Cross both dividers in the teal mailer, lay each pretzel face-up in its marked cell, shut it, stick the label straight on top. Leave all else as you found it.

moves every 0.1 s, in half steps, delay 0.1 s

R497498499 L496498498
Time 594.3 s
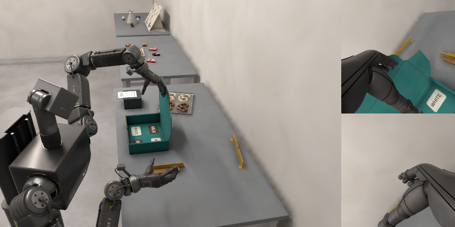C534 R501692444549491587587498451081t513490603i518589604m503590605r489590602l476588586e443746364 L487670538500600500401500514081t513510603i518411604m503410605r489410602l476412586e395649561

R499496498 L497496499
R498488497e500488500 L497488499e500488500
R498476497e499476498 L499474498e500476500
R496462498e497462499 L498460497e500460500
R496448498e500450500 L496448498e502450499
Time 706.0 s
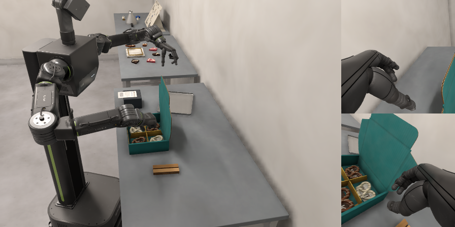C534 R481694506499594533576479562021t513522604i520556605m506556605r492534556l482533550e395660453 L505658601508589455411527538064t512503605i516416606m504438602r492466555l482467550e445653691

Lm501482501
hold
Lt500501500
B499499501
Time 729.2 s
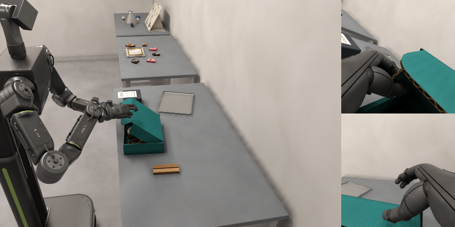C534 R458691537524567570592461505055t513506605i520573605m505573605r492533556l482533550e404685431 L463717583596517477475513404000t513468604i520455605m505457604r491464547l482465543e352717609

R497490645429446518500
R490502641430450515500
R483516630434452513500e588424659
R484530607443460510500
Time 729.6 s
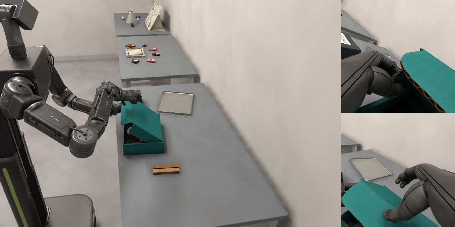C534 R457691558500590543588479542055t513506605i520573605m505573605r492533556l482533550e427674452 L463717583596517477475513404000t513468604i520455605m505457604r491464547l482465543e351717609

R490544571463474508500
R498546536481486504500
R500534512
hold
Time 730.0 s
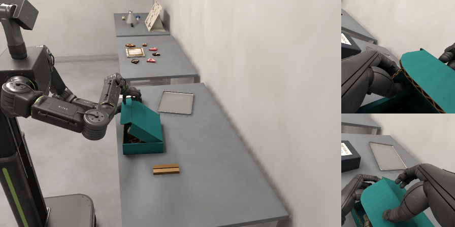C534 R456698569491597523581494558055t513506605i520573605m505573605r492533556l482533550e434668470 L463717584596517477475513404000t513468604i520456605m505457604r491464547l482465543e351717609

hold
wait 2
R500500500 Lt495485493i498508497m500503499
Lt497493498i499503499m500501500
Lt500501500i500499500m500499500
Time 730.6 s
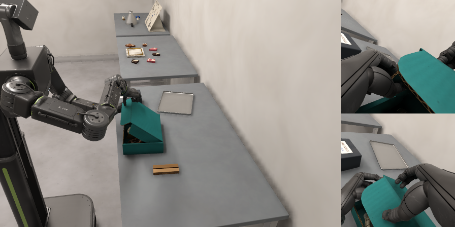C534 R456700569491597523581494558056t513505605i520573605m505573605r492533556l482533550e434668470 L463717584596517477475513404000t513468604i520455605m505457604r491464547l482465543e351717609

Rt499500500 Li500499500m500499500
Lt500502500i500498500m500498500
Lt500502500i500498500m500497500
Rt499501500 Lt500504500i500495500m500494500
Lt500510500i500489500m500488501r500502502l500501501
Lt500515500i500484500m500484501r500502505l500502505
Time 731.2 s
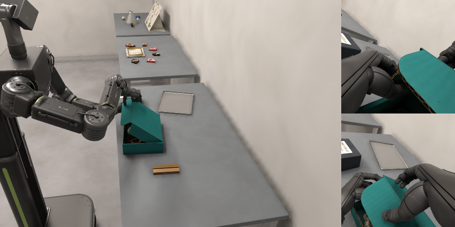C534 R456700570491597523581494558056t513505605i520573605m505573605r492533556l482533550e434668471 L463717584596517477475513404006t513471604i520452605m505453604r491464547l482465543e351717609

Rt499502499 Lt500518500i500481500m500481501r500501504l500501504
Lt500519500i500481500m500481500r500500503
Lt500519500i500482500m500481500r500500502l501501502
Lt500519499i499482500m500481500l501501502
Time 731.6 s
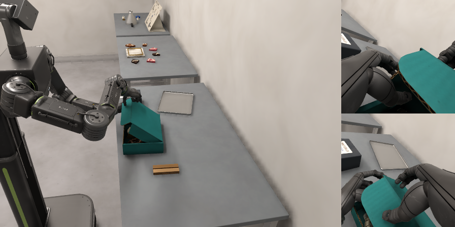C534 R456700570491597523581494558056t513505604i520573605m505573605r492533556l482533550e434668471 L463717584596517477475513404045t513490604i520432605m505432605r491466551l481467547e351717609

Lt500515499i499485499m500484500r500500502l501501502
Rt499502501 Lr500500502
Li500497499l500500501
Lr500500502l500500501
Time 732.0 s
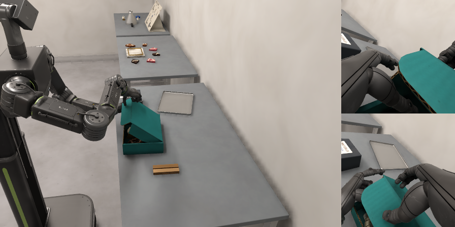C534 R456700570491597523581494558056t513505604i520573605m505573605r492533556l482533550e434668471 L463717584596517477475513404081t513510604i520412605m505412606r492466554l482468549e351717609

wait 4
Rt499501500
hold
hold
L496498500
L473498497
L441498495501500502500
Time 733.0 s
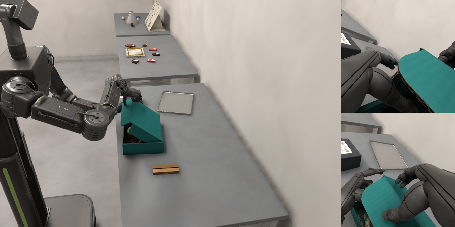C534 R456700570491597523581494558055t513506605i520573605m505573605r492533556l482533550e434668471 L463717584596517477475513404081t513510603i520411604m505411605r492466556l482468550e351717609

L421498500506508510500
L419498508512520521500e438472573
L440496521519532533500e461450604
L469494530523542542500e493430622
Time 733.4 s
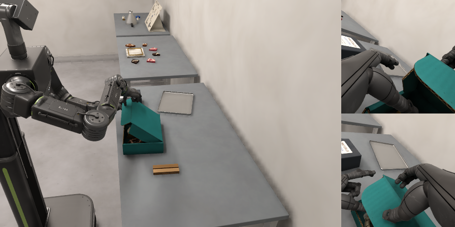C534 R456700569491597523581494558055t512506605i520573605m505573605r492533556l482533550e434669471 L453717584594522474471514405081t513510603i520411604m505411605r492466556l482468550e343715613

L494492534527546547500e523416626
L510490533531548549500e545406620
Rt500500499 L523488531535548549500e562400605
L531488528537548548500e572400588
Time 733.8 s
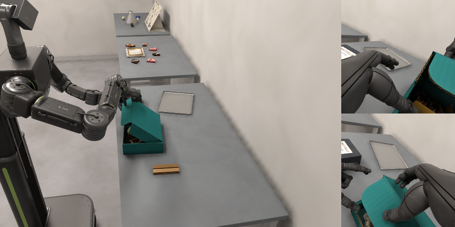C534 R456700570491597523581494558055t512506605i520573605m505573605r492533556l482533550e434669470 L449717588577548459446516418081t513510603i520411604m505411605r492466556l482468550e344704633

L543488526538548545500e579404567
L554488522538550541500e587412549
Rt501501500 L568490518537554536500
Rt501501501 L580490514535558533500
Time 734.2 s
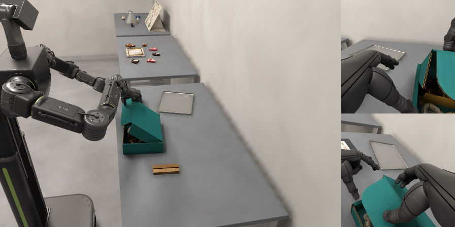C534 R456700570491597523581494558056t512505604i520573605m505573605r492533556l482533550e434669470 L455717592550574454422515439081t513510603i520411604m505411605r492466556l482468550e356689645

R494506497499504498500 L591494509530564527500
R489514497499506494500 L599500502524568521500
R484522496499510491500 L602508496514572515500
R482526497503510489500 L602516489506572510500
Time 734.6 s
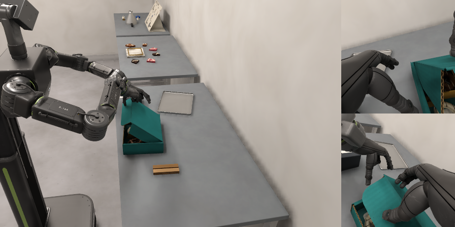C534 R456701570492597523582493557055t513506605i520573605m505573605r492533556l482533550e434669471 L468717595521588457405508471081t513510603i520411604m505411605r492466556l482468550e372678646

R482526497503510489500 L595530484496572509500
R482528497503508489500 L584542477492568510500
R484528496502506487500i500499500 L556554469488554507500
R485530497502502487500 L526560466490534503500
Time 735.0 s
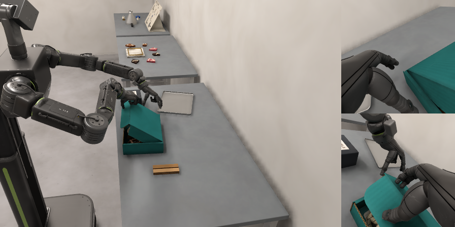C534 R453704569500597524584488552056t513505605i520574605m505573605r492533556l482533550e432673471 L483722593496589454401501511081t513510603i520411604m505411605r492466556l482468550e390675636

R486530496502500487500 L500564468
R486528496501500490500t499502500e492516498 L488558475498506501500
R489522497500500493500e495510499 L487540482
R495514499500500496500e497504499 L491524489
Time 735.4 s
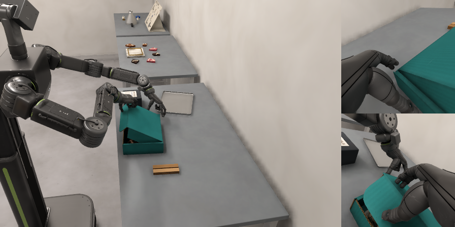C534 R451709569506597525584481551056t513505605i520573605m505573605r492533556l482533550e430677470 L486731589488587452403500525081t513510603i520411604m505411605r492466556l482468550e396680625

Rt499502500
hold
Rt498503500
Rm501499500
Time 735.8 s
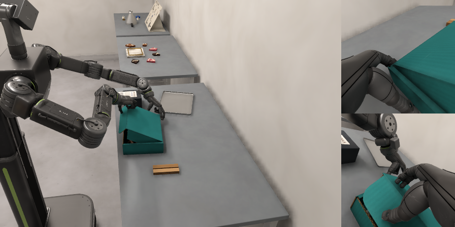C534 R451710569508597525583480551056t513504605i520573605m505574605r492533556l482533550e430677470 L485734588487587452403500526081t513510603i520411604m505411605r492466556l482468550e396681624

R502506499500500496500 L496498498
R509514499502500483500 L492498498
R516524500502500471500t498504500 L489498497
R521530500503500466500
